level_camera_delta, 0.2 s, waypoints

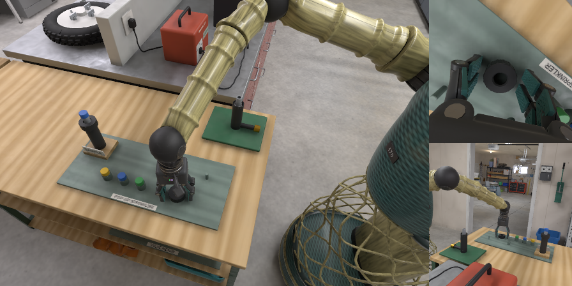R -104 705 376, 0 100 -1, -100 -1 -4, 72. Camera 734, 1 78 63, 100 -2 0

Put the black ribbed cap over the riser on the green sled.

R501500500500500500460
